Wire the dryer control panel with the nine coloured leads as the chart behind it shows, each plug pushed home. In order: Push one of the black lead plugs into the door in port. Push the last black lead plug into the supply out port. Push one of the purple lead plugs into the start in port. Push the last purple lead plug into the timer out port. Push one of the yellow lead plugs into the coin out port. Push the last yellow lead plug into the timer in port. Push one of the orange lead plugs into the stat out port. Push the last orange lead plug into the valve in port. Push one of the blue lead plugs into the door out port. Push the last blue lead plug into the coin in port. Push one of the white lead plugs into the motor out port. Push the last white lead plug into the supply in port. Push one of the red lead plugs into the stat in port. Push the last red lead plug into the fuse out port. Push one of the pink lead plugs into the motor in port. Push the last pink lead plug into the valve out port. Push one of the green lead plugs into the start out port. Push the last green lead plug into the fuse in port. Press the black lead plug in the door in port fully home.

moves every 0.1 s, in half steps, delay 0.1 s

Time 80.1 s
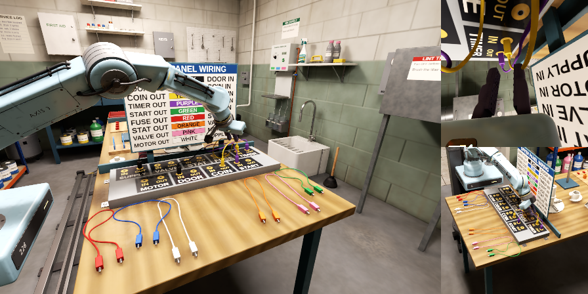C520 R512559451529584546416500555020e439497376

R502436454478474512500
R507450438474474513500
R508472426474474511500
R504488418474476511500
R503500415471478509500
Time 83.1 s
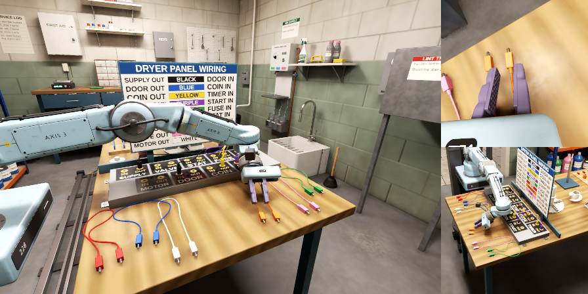C520 R525576364507559420400500491020e447525380

R508530473
R503520481
R501512489
R501506496
hold
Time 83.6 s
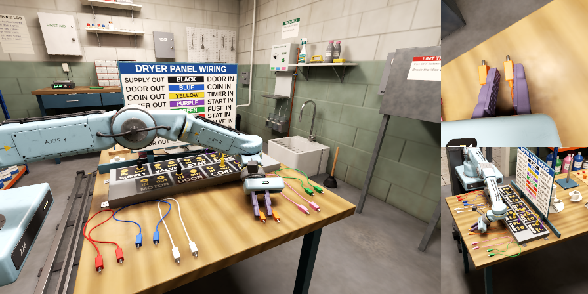C520 R526582359506559419400500492020e448529377

hold
R500500500500500500479
hold
hold
hold
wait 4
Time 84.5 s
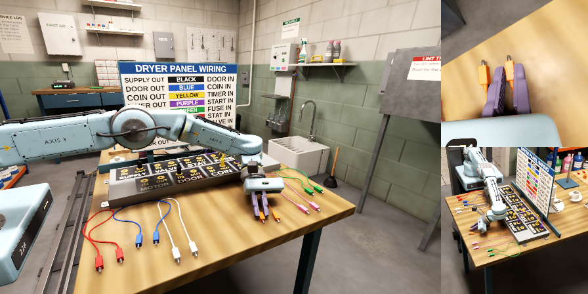C520 R526582359506559419400500492011e448529377

hold
hold
R500498500
R500490500508500500500
R499478502517500502500
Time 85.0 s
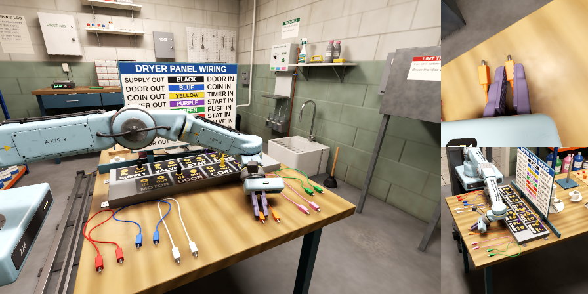C520 R526582359506559419400500492010e448529377

R499466502525502502500
R500462506530502503500
R501472502521500501500
hold
hold
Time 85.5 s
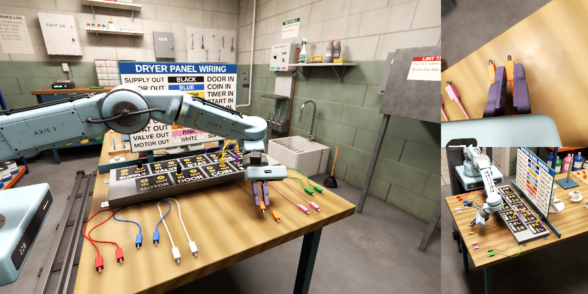C520 R526574360505574433400500492010e448516371

R490480501509500502500
R474456503517500502500
R455446501523500500500
R439452503525500502500
R426454503530500503500
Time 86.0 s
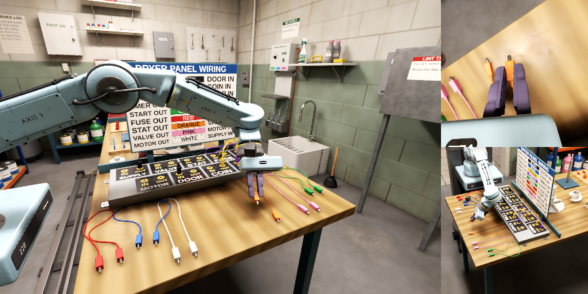C520 R520567360505581441400500492010e444501366

R418456503532498504500
R416460501534498504500e444404426
R416462503534500504500
R416460503534500506500
R415460508533498506500
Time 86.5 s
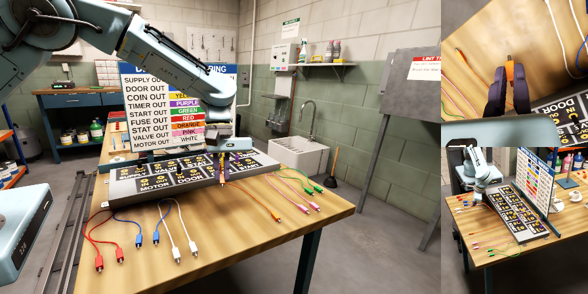C520 R498555361504595468400501490010e429473348

R415462514532498504500
R417464524534498504500
R424468542534498506500
R433472559533496506500
R452484579531496507500
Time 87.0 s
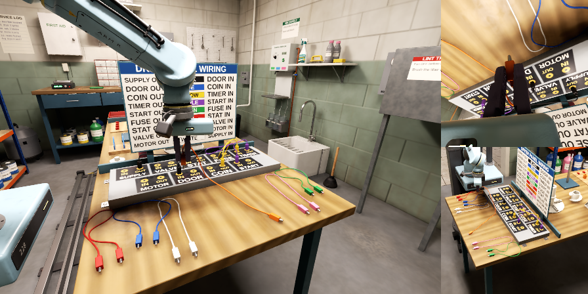C520 R476545367501600498401501488010e411457336

R470494592530496505500
R492506603530496505500
R507512606530496505500
R518518603528496505500
R522520602526494506500
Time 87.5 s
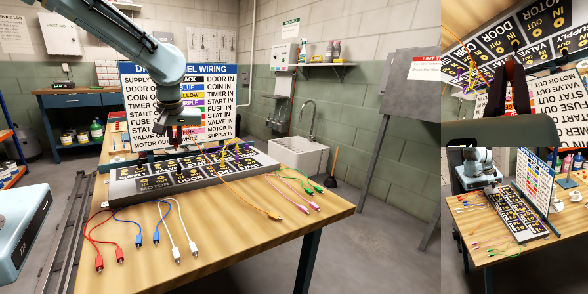C520 R469544392496597525401500484010e413458336

R525522605526494506500
R527524603524496504500
R526524601523496502500
R526528599521494503500
R525538589517494504500
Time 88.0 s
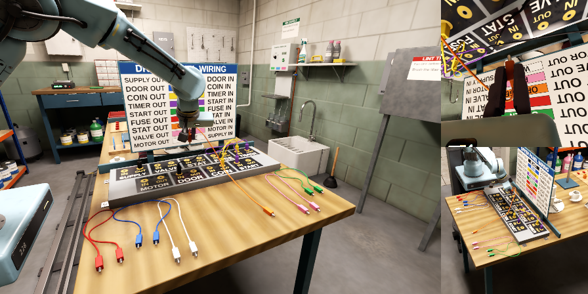C520 R475550420490588546402500479010e429473342

R522548575516496504500
R514554554513496503500
R510558532509496502500
R505554517504498501500
R503546505
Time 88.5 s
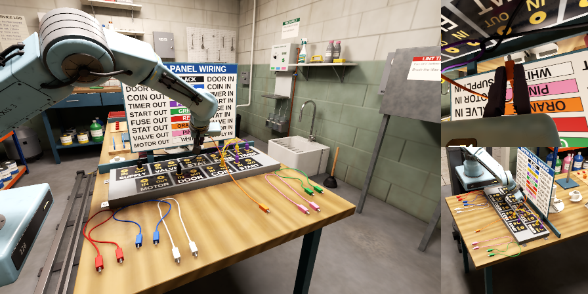C520 R480563437485581557403500474010e441490350

R500526500
hold
hold
R500506500
R500514500
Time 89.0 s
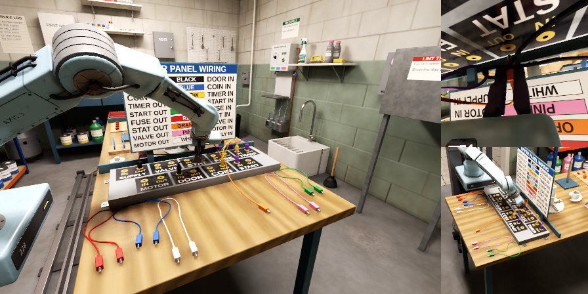C520 R480569438485581557403500474010e443493351

R500516500
R500512500502500499500
R500516500
R500524500
R500532500
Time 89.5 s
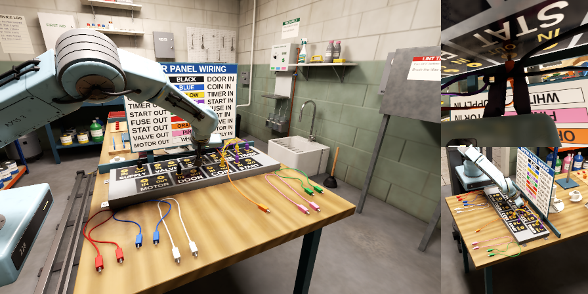C520 R480572438485580558403501474010e444496351

R500538500
R500536500
R500528500
R500516500
R500502500
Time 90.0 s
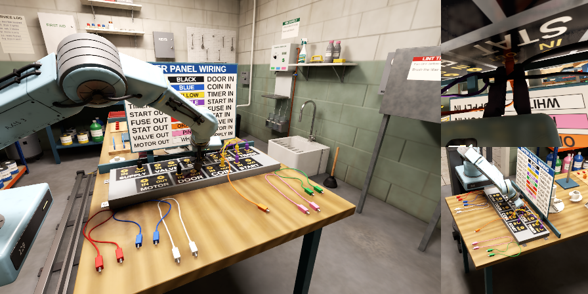C520 R480574438485579559403501474010e445497350

R500498500
hold
hold
hold
R499498498498500501510
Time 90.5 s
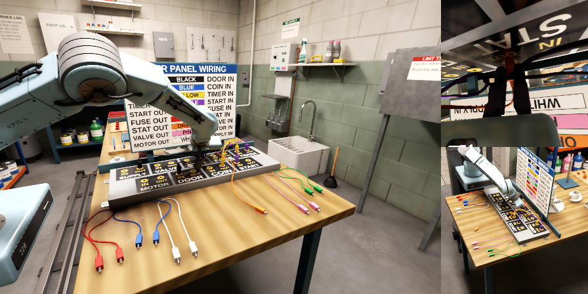C520 R480574438485580558403500474010e445497351

hold
R502498499500500500500
hold
R501498498
R501482487
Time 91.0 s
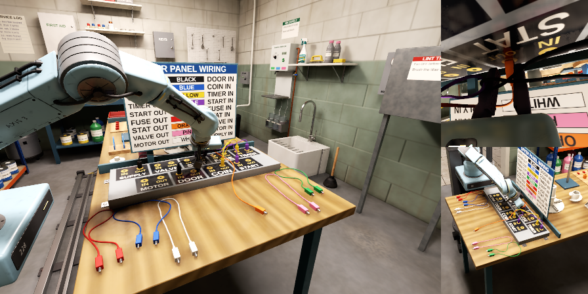C520 R480574438485580557403500474020e444496351

R502460475
R503442462491498498500
R505434457480494495500
R509430463473490491500
R512430468468488490500
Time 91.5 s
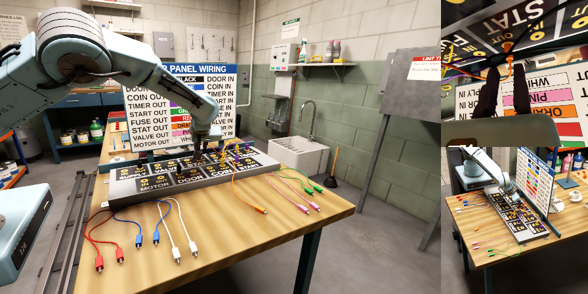C520 R481562430485584551404500472020e439487348

R519434468466488488500
R525442462466488488500
R531462453465486486500
R537480443465486486500
R540496438465488486500
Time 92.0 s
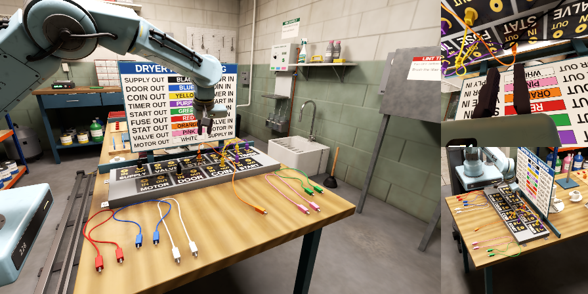C520 R486546420492597522408501462020e431477357

R542506438467488484500
R543514441467488484500e501508512
R541518442468488481500
R539524442468486481500
R537522445468486481500
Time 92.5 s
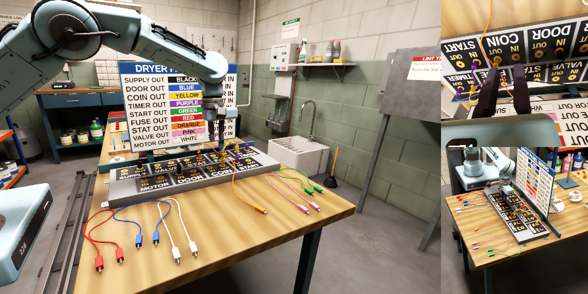C520 R497547403506599491412500452020e431477361

R539524444468488481500
R539526444470488479500
R538528447472488478500
R540528446472488478500
R540532446472488478500
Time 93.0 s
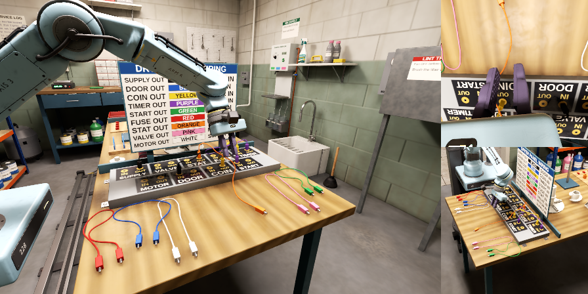C520 R508554387526590464419500442020e431479365

R538536447472488478500
R536540449474488478500
R534544456476488477500e514526515
R529550461478490479500e517534518
R525552471480490480500e516536523
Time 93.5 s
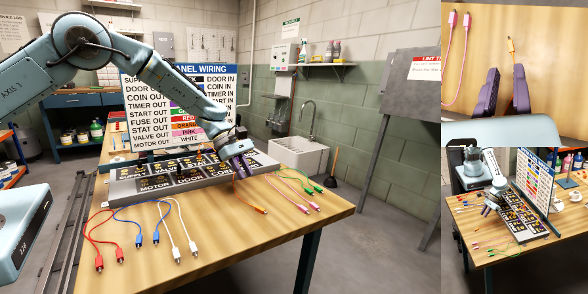C520 R518564373548571447426500433020e433484369

R518548481486494487500
R510540489492498494500
R503524497497498497500
R500508500
hold
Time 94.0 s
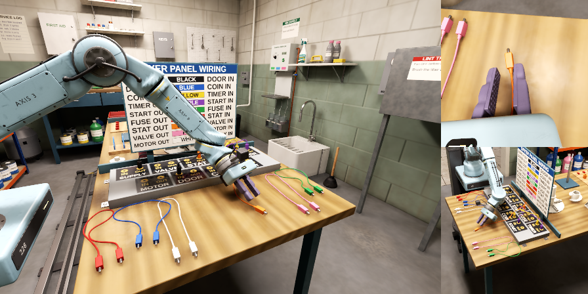C520 R523575369557559443429500429020e437492374

hold
R511514493
R521528484
R522532482500502500500
R517522487
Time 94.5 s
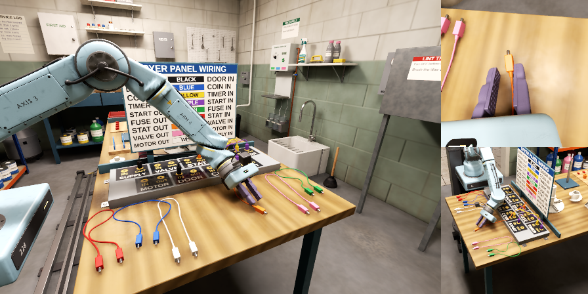C520 R525579367557559443429500429020e439495373

R509514494
hold
hold
hold
hold
R500500500500500500479
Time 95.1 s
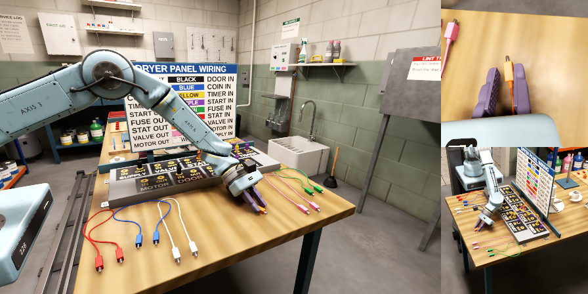C520 R527582365557559443429500430020e441498373

hold
hold
hold
hold
hold
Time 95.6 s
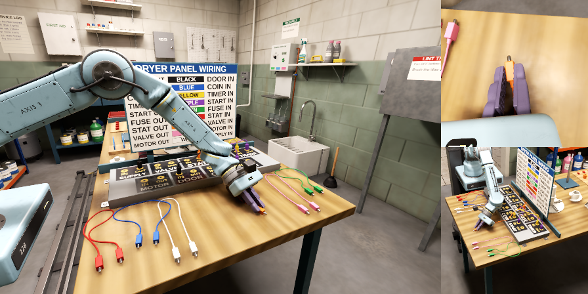C520 R527582365557559443429500430011e441498373

R500496500503500503500
R498486501508500508500
R498472501514500515500
R499460502520500522500
R499466502520500520500
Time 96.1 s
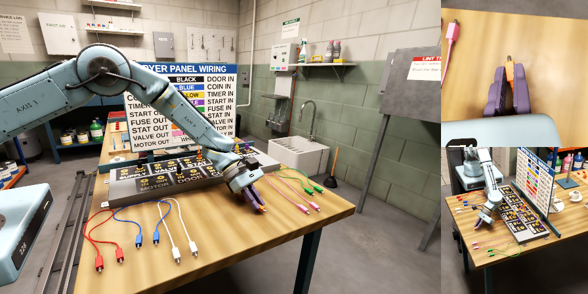C520 R527579365553565446429500430010e440495369

R499482502
hold
hold
hold
R489480507508500506500
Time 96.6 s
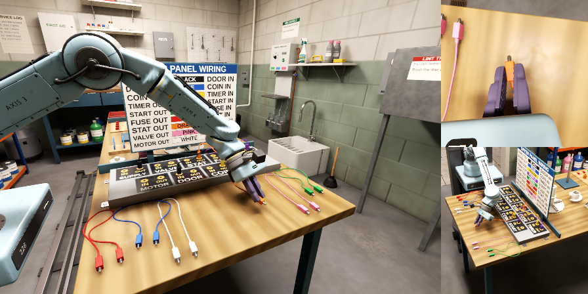C520 R527574366547574452429500430010e440492363

R475462517516502514500
R459456527522502521500
R449464536523502525500
R440470540525500525500
R436474541525500525500
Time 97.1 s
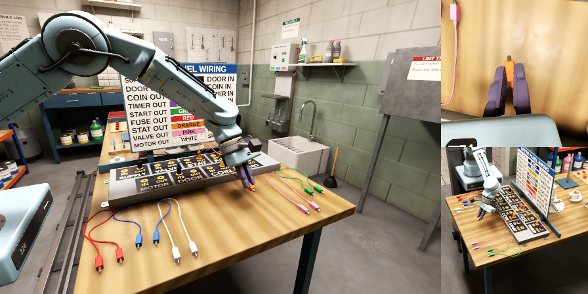C520 R519566371535586464428500430010e436484358

R436478541525502526500e487476466
R435480544525504526500e491482465
R435482544525504526500e490484470
R433482544527502526500
R433484544527502526500
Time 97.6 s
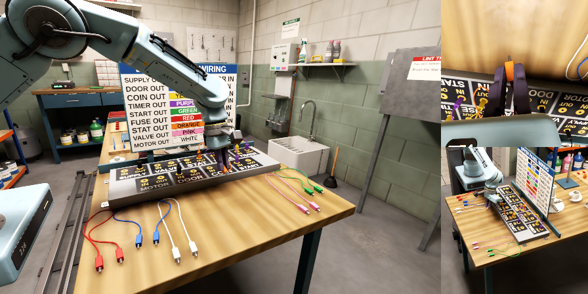C520 R501560383514598486427500431010e432477349

R429484545525504526500
R430488547525504526500
R428490548525504525500
R426490548525504525500
R422490551527504524500
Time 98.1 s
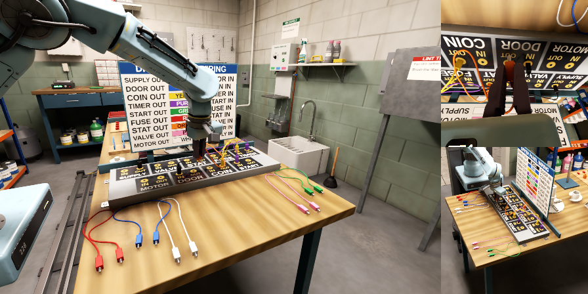C520 R482556396491599510426500433010e430474343

R421494554527506524500
R419498554524506521500
R416502557522506521500
R417506555522506519500
R424518551519504516500
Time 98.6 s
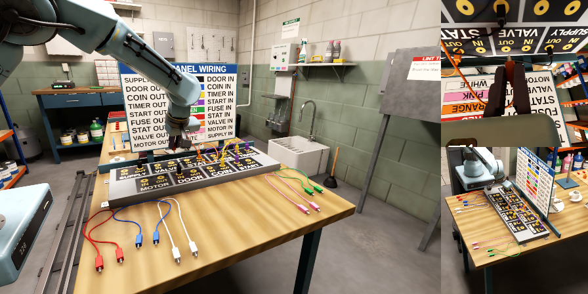C520 R460554411472590533423500436010e429473337

R432530542516504514500
R450544531513504511500
R470552520510504508500
R486550510
R496540501
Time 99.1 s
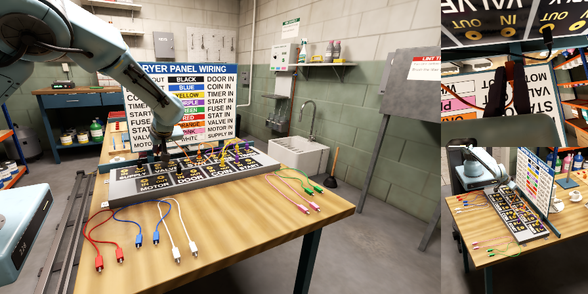C520 R445564421463581546421499439010e434479336

R498524501
hold
R500500500
hold
R500498500
R498486507
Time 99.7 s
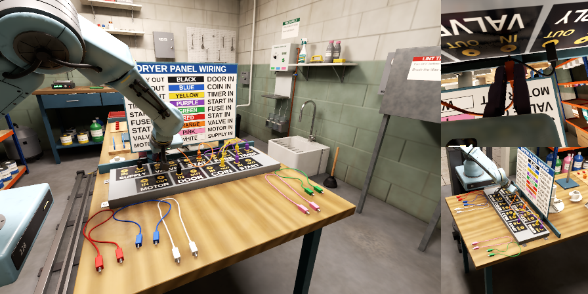C520 R444569421463580547421499439010e437482336

R497476513
R494478518
R493490520
R496508516
R500524506
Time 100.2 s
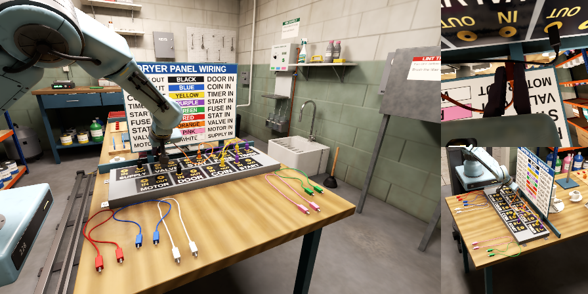C520 R443565425463580547421499439010e435480339

R501530498
R503526489
R505514480
R506506474
R504500483
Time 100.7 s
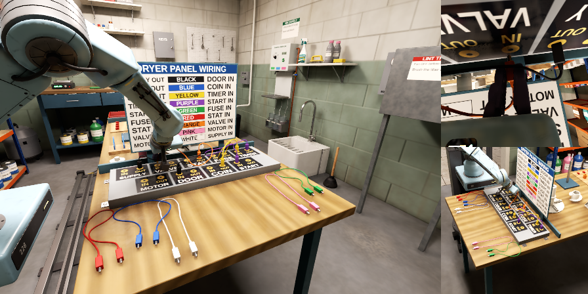C520 R444571424463580547421499439010e438484338

hold
hold
hold
R500500500502500501500
hold
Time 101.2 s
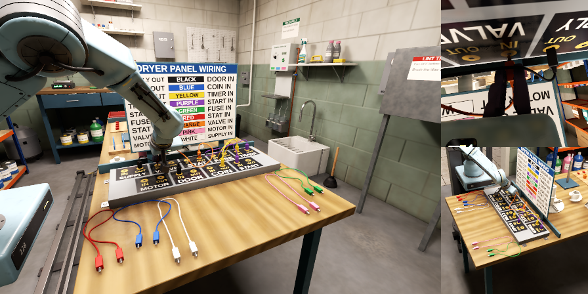C520 R444571421463580547421499439010e437484336

R500504500502500501500
R498510501
R500516500
R500522500
R500530500
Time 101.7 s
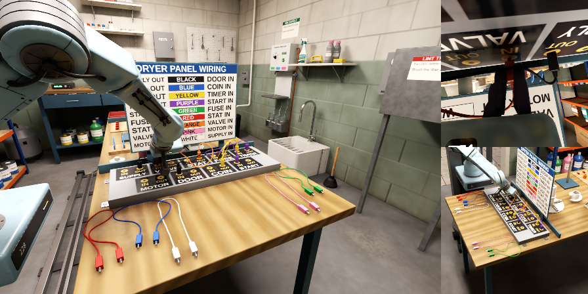C520 R444573421463579549421500439010e439486336

R500534500
R500532500
R500530500
R500516500
R500502500
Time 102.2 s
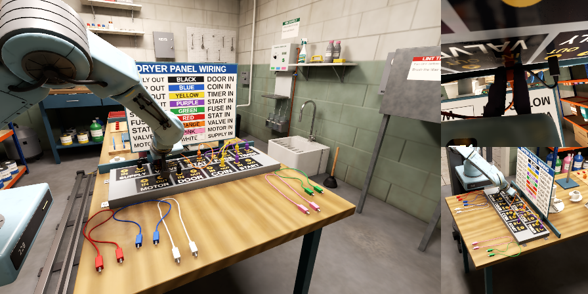C520 R444574421462578550421501439010e440488335

R500498500
hold
hold
R500498500500500500510
hold
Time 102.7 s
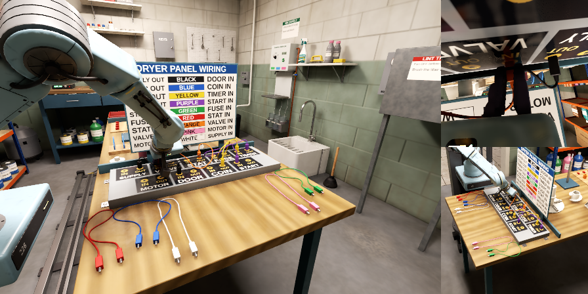C520 R444574422463579548421500439010e439486336

hold
hold
R504490493
R510472481
R513454472497502497500
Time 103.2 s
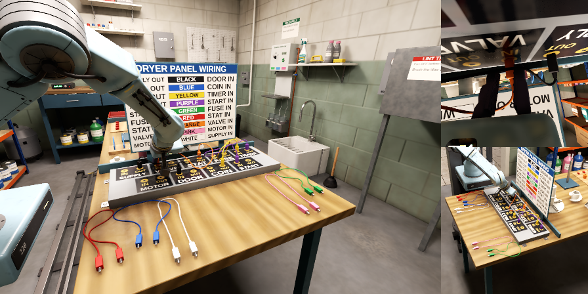C520 R444572420463579548421500439020e439486335

R518442464489504490500
R517436462479506485500
R516432467475508482500
R513434470470508481500
R510440468470508481500
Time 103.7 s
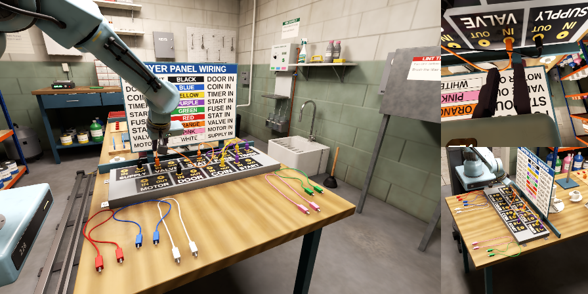C520 R449555411475590537417500444020e425469335

R510450460470508481500
R513464445468508481500
R514482436468508481500
R515496432468508481500
R515506432466508482500
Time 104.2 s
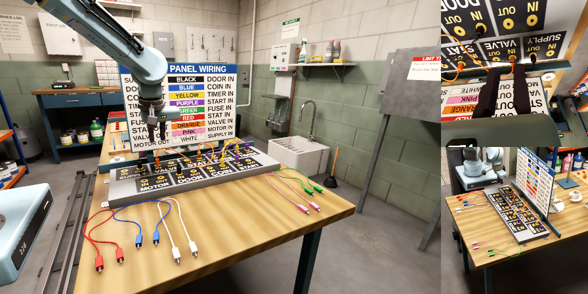C520 R452545397495599510413500451020e407454342

R516514434466510482500
R514518436467510484500
R512522435467508484500
R513526437467508484500
R513528437465508484500
